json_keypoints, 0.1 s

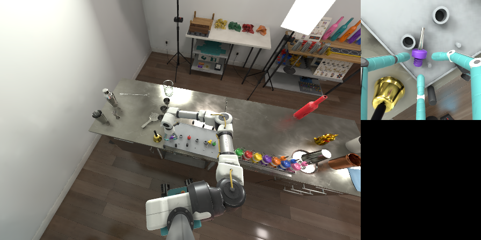R 506 -15 45, 0 0 -100, -100 6 0, 45, tips 0 -29 199, 25 15 200, -25 14 200. Base. Camera 42 -18 1149, 49 -8 -87, -17 -98 0
{"arm": {"points": [506.4, -14.9, 164.8, 538.7, -17.2, 44.7, 473.3, -13.3, 44.9], "thumb": [0.0, -29.3, 199.4], "index": [25.3, 14.8, 199.5], "middle": [-25.0, 14.4, 199.8]}, "base": [0.0, 0.0, 0.000]}

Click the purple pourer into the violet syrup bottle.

{"arm": {"points": [506.3, -14.8, 148.7, 538.9, -16.9, 28.7, 473.8, -13.1, 28.7], "thumb": [0.0, -28.5, 199.6], "middle": [-25.0, 14.5, 199.7]}, "base": [0.1, -0.1, 0.000]}
